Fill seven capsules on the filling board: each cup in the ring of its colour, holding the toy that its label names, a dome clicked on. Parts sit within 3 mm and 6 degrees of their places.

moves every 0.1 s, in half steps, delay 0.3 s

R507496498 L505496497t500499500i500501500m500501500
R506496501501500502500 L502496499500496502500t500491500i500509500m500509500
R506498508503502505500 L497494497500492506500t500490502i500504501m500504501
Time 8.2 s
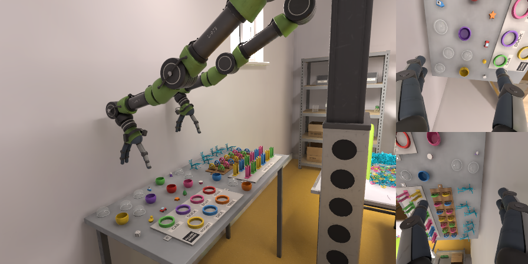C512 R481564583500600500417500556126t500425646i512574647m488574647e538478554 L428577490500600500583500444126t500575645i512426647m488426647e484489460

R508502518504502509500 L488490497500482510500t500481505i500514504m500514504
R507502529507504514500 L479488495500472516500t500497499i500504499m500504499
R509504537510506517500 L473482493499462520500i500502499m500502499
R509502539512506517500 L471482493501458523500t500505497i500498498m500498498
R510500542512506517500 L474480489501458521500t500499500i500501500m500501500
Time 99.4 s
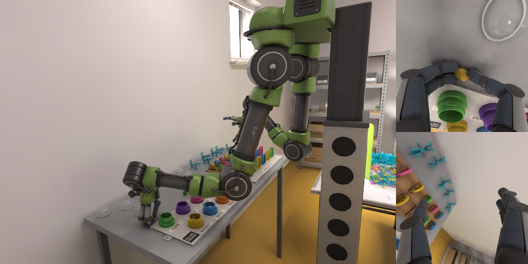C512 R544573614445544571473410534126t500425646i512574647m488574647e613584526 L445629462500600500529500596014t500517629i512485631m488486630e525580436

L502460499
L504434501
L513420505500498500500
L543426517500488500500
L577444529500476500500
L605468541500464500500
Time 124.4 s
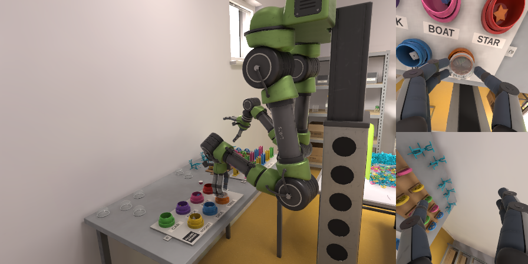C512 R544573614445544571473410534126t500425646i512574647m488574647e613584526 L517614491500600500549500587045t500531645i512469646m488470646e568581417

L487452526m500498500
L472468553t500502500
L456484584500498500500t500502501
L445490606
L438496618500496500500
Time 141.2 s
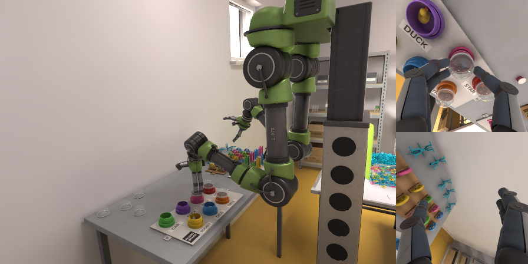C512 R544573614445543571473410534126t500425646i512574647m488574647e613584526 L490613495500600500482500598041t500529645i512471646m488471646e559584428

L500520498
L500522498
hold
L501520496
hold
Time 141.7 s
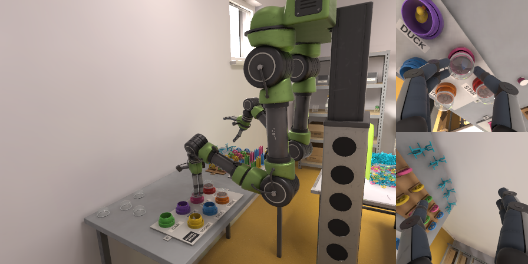C512 R545573614444543571473410534126t500425646i512574647m488574647e613584526 L490615495500600500482500598041t500529645i512471646m488471646e559584428

L501520496
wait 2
L501510496t500492498i500507499m500506499
L503502497t500499500i500501500m500501500
L501500496t500501500i500498500m500498500
L500496498t500502500i500497500m500497500
L500482498t500503500i500496500m500496500
L500466498t500503500i500496500m500496500
L494448500t500504500i500498500m500498500
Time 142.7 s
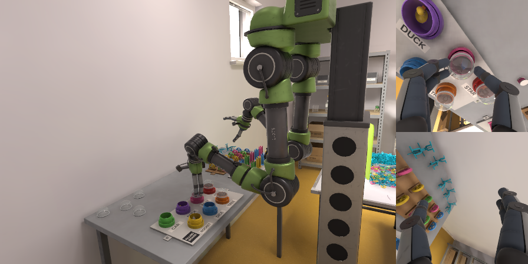C512 R544573614445543571473410534126t500425646i512574647m488574647e613584526 L490614495500600500482500598044t500531645i512469646m488470646e559584428

L480444505m500498501
L449450516i500499501
L418462525t500502501
L393478531
L380488534
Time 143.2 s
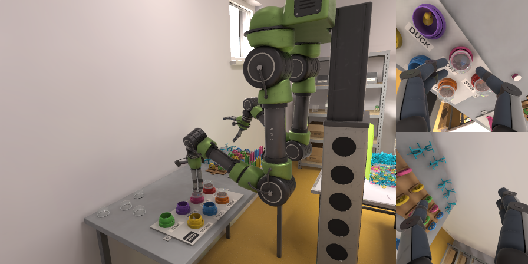C512 R544573614444543571473410534126t500425646i512574647m488574647e613584526 L489607495500600500482500598052t500535645i512466646m488466646e556584430

L378494536
L375496537
L377498538
L375498537
L375498537
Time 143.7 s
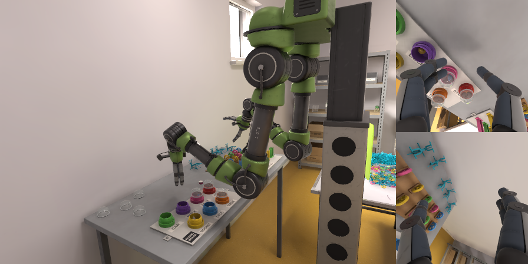C512 R544573614445544571473410534126t500425646i512574647m488574647e613584526 L467603502501600500482500598055t500537646i512464647m488465646e537582443

L375500537
L378506536
L382514535
L400530529
L424544522
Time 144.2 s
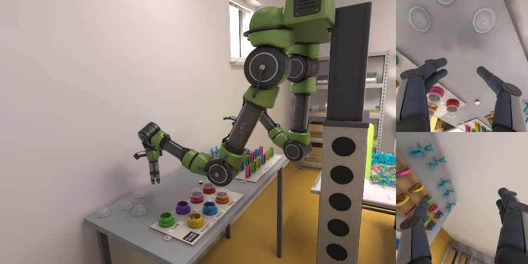C512 R544573614445544571473410534126t500425646i512574647m488574647e613584526 L440603510501600500482500598055t500537646i512465647m488465646e515574454

L455552514
L480546507
L495534503
L500518500
hold
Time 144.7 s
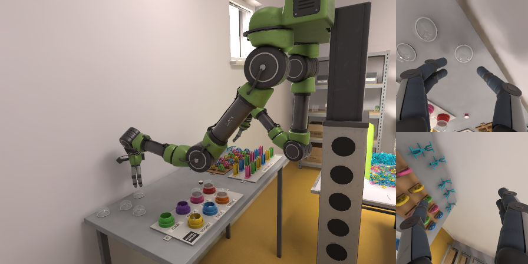C512 R544573614445544571473410534126t500425646i512574647m488574647e614584525 L420609516501600500482500598055t500537646i512465647m488465646e499563460

hold
hold
hold
L502508500
L502520500
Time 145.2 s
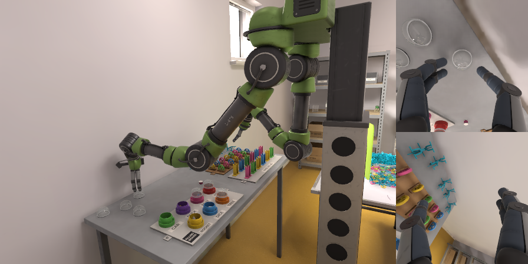C512 R544573614445543571473410534126t500425646i512574647m488574647e614584525 L419614517500600500482500598055t500537646i512465647m488465646e499563460

L504532501
L502538500
L502534500
L502526499t500496500i500504500m500504500
L502514499t500495500i500505500m500505500
L502508499t500495500i500505500
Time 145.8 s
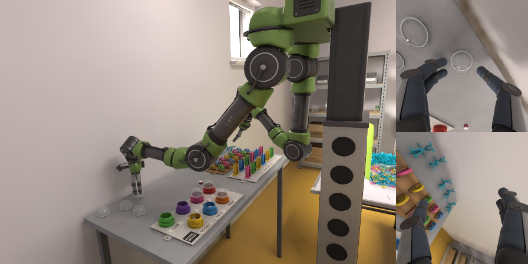C512 R544573614445543571473410534126t500425646i512574647m488574647e614584525 L419619517500600500482500598055t500537646i512465647m488465646e499563460

Lt500495500i500505500m500505500
Lt500494500i500505500m500505500
Lt500499500i500501500m500505500
Lt500496499i500503500m500502500
Lt500492498i500506499m500505499
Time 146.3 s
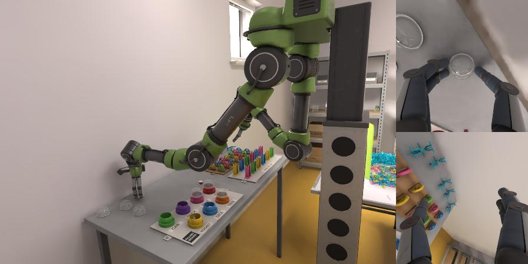C512 R544573614445543571473410534126t500425646i512574647m488574647e614584525 L419623517500600500482500598046t500532646i512469647m488469646e499563460

Lt500488497i500509498m500507498
L502490499
L502472499t500488497i500510498m500509498
L510444492
L523418483
L546412464
L573426446
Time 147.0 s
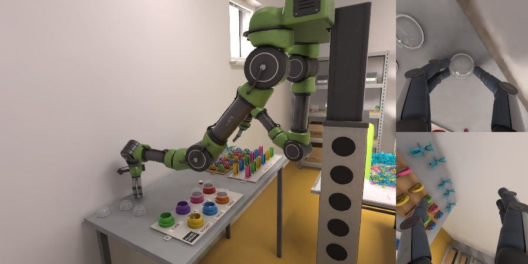C512 R544573614445544571473410534126t500425646i512574647m488574647e614584525 L419621517500600500482500598041t500529645i512471647m488472646e499563460

L594452429
L605476419
L610490416
L611498416
L611500416
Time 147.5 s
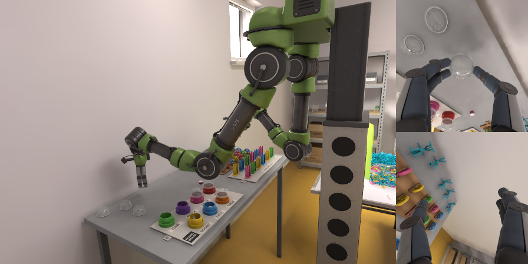C512 R544573614445543571473410534126t500425646i512574647m488574647e614584525 L429606509499600500482499598039t500528645i512472647m488472646e508571455

L612502414
L612502414
L611504416
L602508422
L589516433
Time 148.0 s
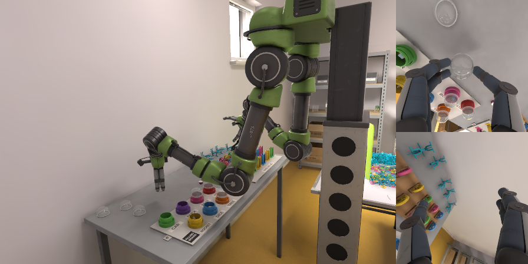C512 R544573614445543571473410534126t500425646i512574647m488574647e614584526 L452605491499600500482499598039t500528645i512472647m488473646e530581443

L566524450
L540530471
L518526486
L508516494
hold
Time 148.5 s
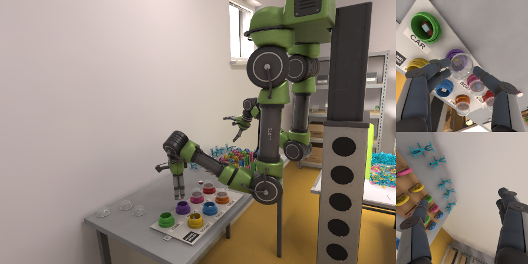C512 R544573614445543571473410534126t500425646i512574647m488574647e613584526 L473607476499600500482500598039t500528645i512472647m488473646e552584433

hold
hold
L500504500t500488497i500512497m500510498
L501510502t500486496i500514496m500512497
L501514502t500485496
L502514500
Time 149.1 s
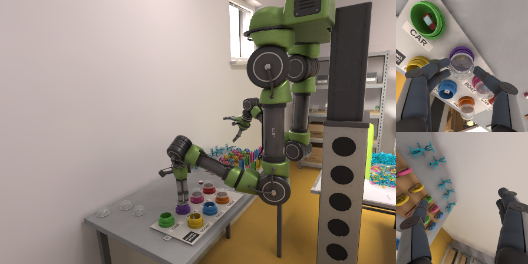C512 R544573614445543571473410534126t500425646i512574647m488574647e613584526 L475611474500600500482500598041t500529645i512471647m488472646e556584432

L502516499
L500516498
L500516498
L500516498
L502520499
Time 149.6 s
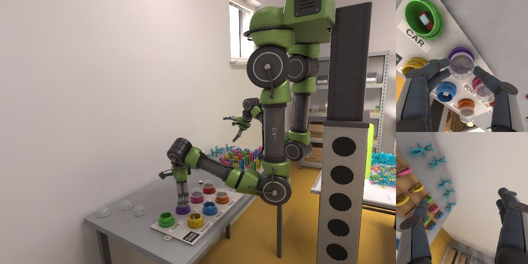C512 R544573614445544571473410534126t500425646i512574647m488574647e613584526 L475614475500600500482500598040t500529645i512471647m488472646e556584432

L502524499
hold
hold
hold
L500510498t500492498i500507499m500506499
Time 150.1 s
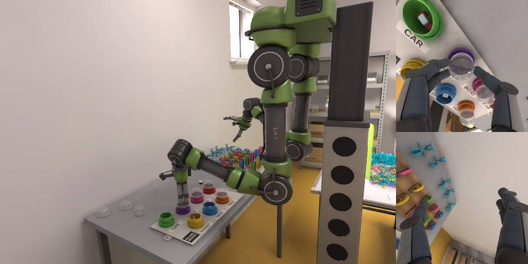C512 R545573614444543571473410534126t500425646i512574647m488574647e613584526 L475615475499600500482500598041t500529645i512471646m488472646e557584432

L500502498t500500501i500501500m500501500
L500500498t500501500i500499500m500499500
L502496499t500503500i500497500m500497500
L502482499t500503499i500496500m500496500
L502466499t500504500i500496500m500496500
L502448500t500504500
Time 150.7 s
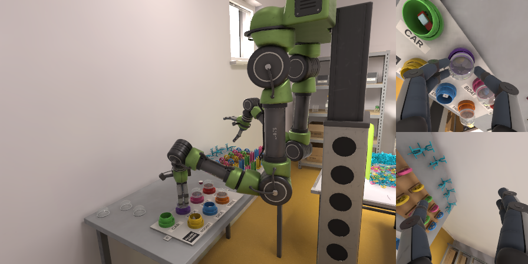C512 R544573614445543571473410534126t500425646i512574647m488574647e613584526 L475614475500600500482500598043t500530645i512470646m488471646e556584432

L498440500m500497501
L480448505
L456464510t500501501
L425480519
L399490524
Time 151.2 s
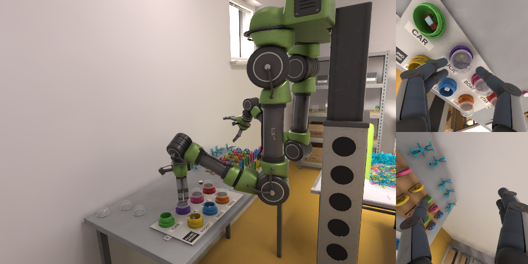C512 R544573614445543571473410534126t500425646i512574647m488574647e613584526 L475607475500600500482500598052t500535645i512465646m488466646e554584433

L384494529
L375498529
L375498531
L375498531
L375498531
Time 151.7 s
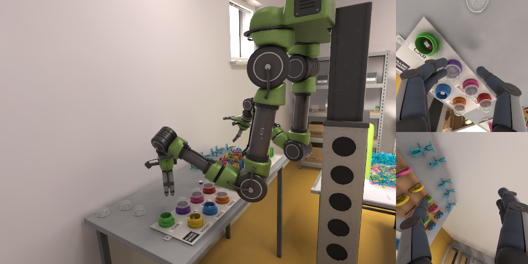C512 R544573614445544571473410534126t500425646i512574647m488574647e613584526 L459603479500600500482500598054t500536646i512465646m488465647e537583438

L375498531
L377504531
L381512530
L399530524
L421546518
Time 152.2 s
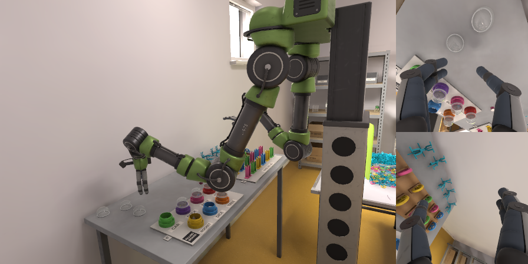C512 R544573614445543571473410534126t500425646i512574647m488574647e613584526 L432603486501600500482500598054t500536646i512465646m488465647e513575445

L454552511
L478548505
L495532503
L502518500
hold
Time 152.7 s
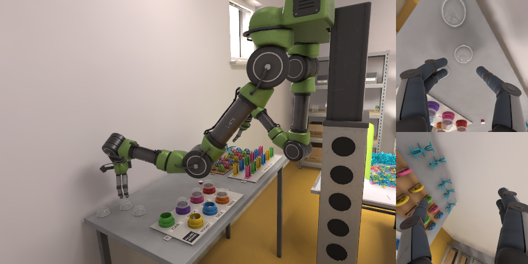C512 R544573614445544571473410534126t500425646i512574647m488574647e614584525 L411609491501600500482500598054t500536646i512465646m488465647e496564449

L502502499
hold
hold
hold
L504508501
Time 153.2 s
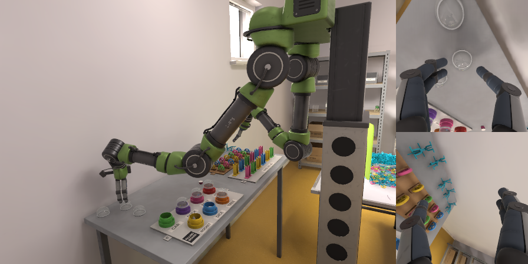C512 R544573614445543571473410534126t500425646i512574647m488574647e614584525 L410614491500600500482500598054t500536646i512465646m488465647e496564449

L506518501
L508532502
L506538501
L504534501
L502526500t500495500i500504501m500504500
L502514500m500505500
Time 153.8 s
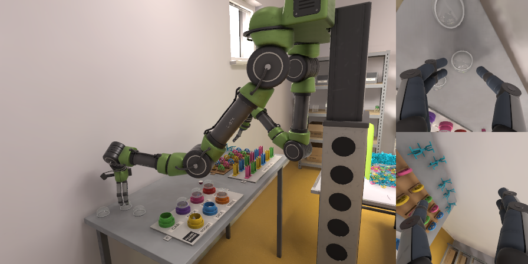C512 R544573614445543571473410534126t500425646i512574647m488574647e614584525 L411618491500600500482500598054t500536646i512465646m488465647e497565449

L502508500t500495500i500505500m500505500
Lt500494500i500505500m500505500
Lt500494500i500506500m500505500
Lt500500499i500501500m500505500
Lt500497499i500503499m500502500
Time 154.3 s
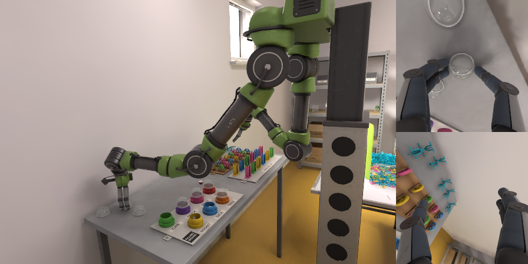C512 R544573614445543571473410534126t500425646i512574647m488574647e614584525 L411623491500600500482500598046t500532646i512469647m488469647e497565449

Lt500492498i500506499m500504499
Lt500487497i500508498m500507498
L502490499i500508498
L502474499t500488497i500509498m500508498
L510448494i500510498m500509498
L521422489
L545414476
L573426463
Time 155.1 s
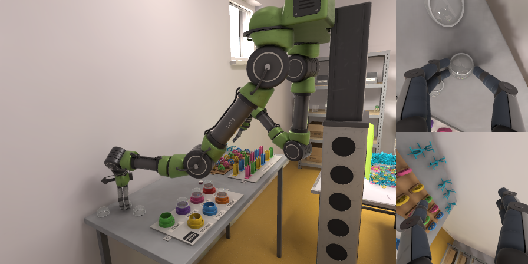C512 R544573614445543571473410534126t500425646i512574647m488574647e614584526 L411620491500600500482500598040t500528645i512470647m488472646e497565449

L595448449
L610472441
L614488438
L617498436
L618500439
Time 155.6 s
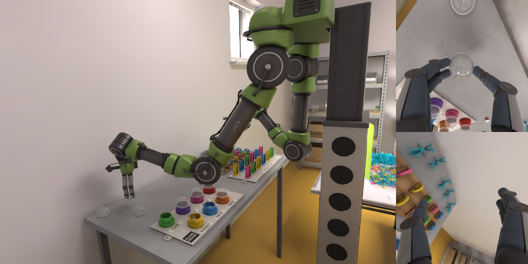C512 R544573614445543571473410534126t500425646i512574647m488574647e614584525 L423606485499600500482500598039t500528645i512471647m488473646e510573444

L619500437
L619500437
L617500436
L616500438
L616500438
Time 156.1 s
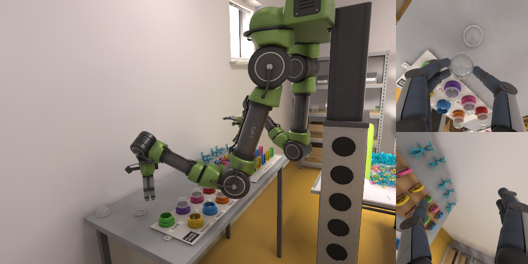C512 R544573614445543571473410534126t500425646i512574647m488574647e614584526 L445605473499600500482499598039t500528645i512471647m488473646e528581438

L616500440
L614504440
L605510444
L590518452
L566524465
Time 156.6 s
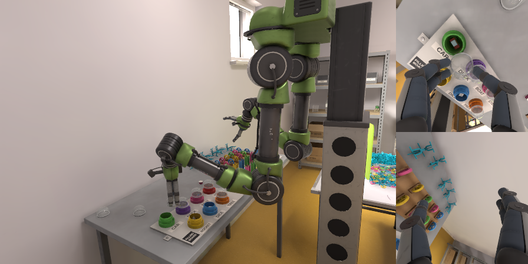C512 R544573614445543571473410534126t500425646i512574647m488574647e613584526 L470605459499600500482500598039t500528645i512471647m488473646e552584433

L540528479
L519524490
hold
L500506498
hold
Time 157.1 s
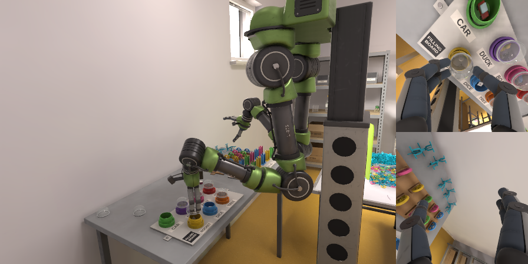C512 R544573614445543571473410534126t500425646i512574647m488574647e613584526 L488609450500600500482500598039t500528645i512471647m488473646e572582434

hold
hold
L502504500t500486496i500513496m500511497
L502508500t500485496
L502514500i500514496
L502514499
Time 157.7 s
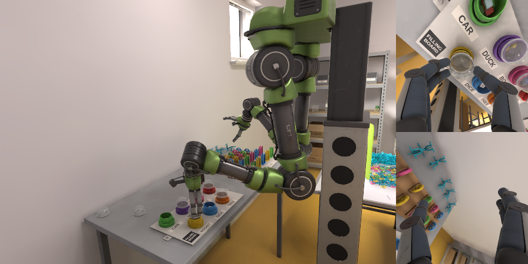C512 R544573614445543571473410534126t500425646i512574647m488574647e613584526 L488611450500600500482500598040t500529645i512470647m488472647e573582434

L502516499
L502516499
L502520499
L502522499
L502526499t500483495i500512498
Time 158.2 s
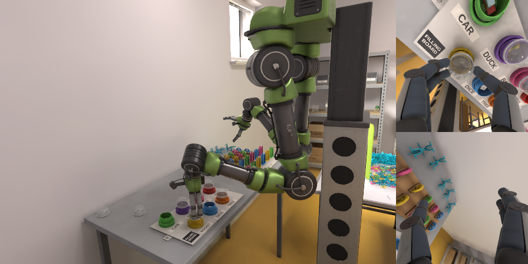C512 R544573614444543571473410534126t500425646i512574647m488574647e613584526 L488613450500600500482500598040t500529645i512471646m488472646e574581434

L500526500
hold
L502520499
hold
hold
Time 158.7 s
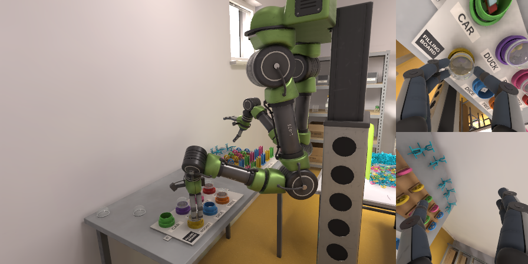C512 R545573614444543571473410534126t500425646i512574647m488574647e613584526 L488615450499600500482500598041t500528644i512470646m488471645e575581434

L502510499t500488498i500510499m500509499
L502502499t500496500i500504500m500503500
L502500499t500501500i500499500m500499500
L500496498t500502500i500498500m500498500
L502482499t500503500i500497500m500497500
L502464499t500504500i500496500m500496500
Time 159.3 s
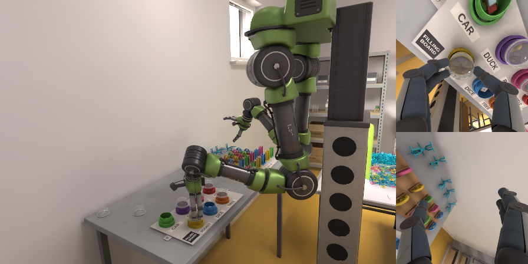C512 R545573614444543571473410534126t500425646i512574647m488574647e613584526 L488614450500600500482500598042t500529645i512469646m488471646e575581434

L502448499t500504500i500497500
L498440500t500504500m500497500
L478450507m500498501
L453466513500498500500t500502501m500498501
L422482522500496500500
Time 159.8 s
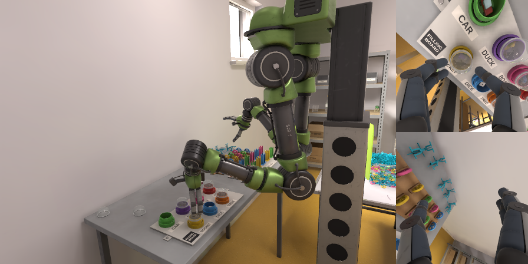C512 R544573614445543571473410534126t500425646i512574647m488574647e613584526 L488608450500600500482500598051t500534645i512465646m488467646e573582434

L396490530500494500500
L380496534500494500500
L375498537500494500500
L375498537500492500500
L375498537501492502500
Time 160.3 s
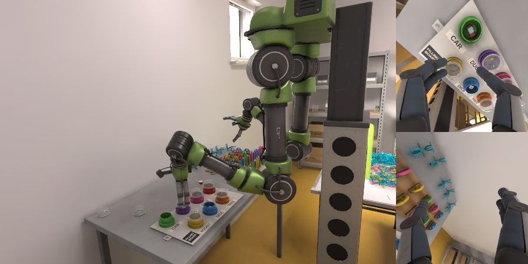C512 R544573614445543571473410534126t500425646i512574647m488574647e613584526 L474603454500600500480500598054t500536646i512465646m488465647e558584433

L373498537501490502500
L373498537501490502500
L373498537500490502500
L373498537500490502500
L375498539500490502500
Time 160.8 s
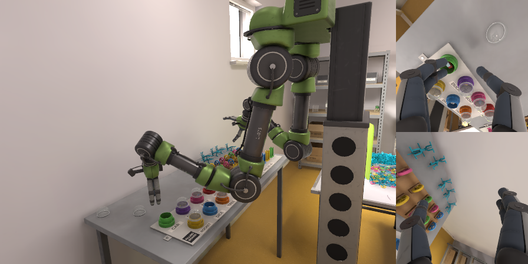C512 R544573614445543571473410534126t500425646i512574647m488574647e613584526 L447603462501600500474500597054t500536646i512465646m488465647e532582436

L375498539501490502500
L375498537501492502500
L373498537501492502500
L375504537500492502500
L380512536500492502500
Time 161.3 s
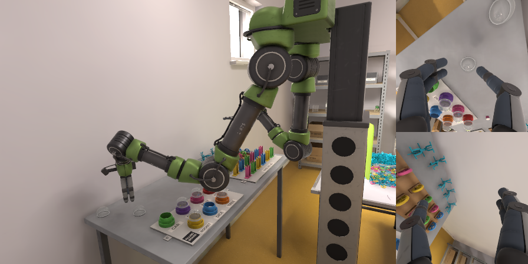C512 R544573614445543571473410534126t500425646i512574647m488574647e613584526 L419603471501600500467501594054t500536646i512465646m488465647e509573440

L398530530
L420546521501496502500
L452552513
L478548505
L494534500
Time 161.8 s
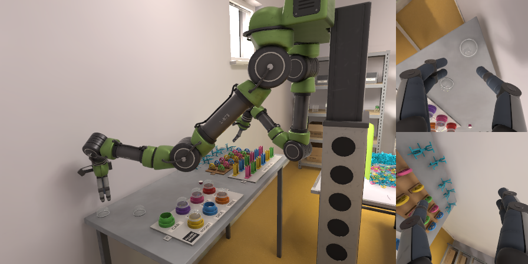C512 R544573614445544571473410534126t500425646i512574647m488574647e614584526 L394606478501600500462501593054t500536646i512465646m488465647e486557446

L500520500
L502506500500498502500
hold
hold
hold
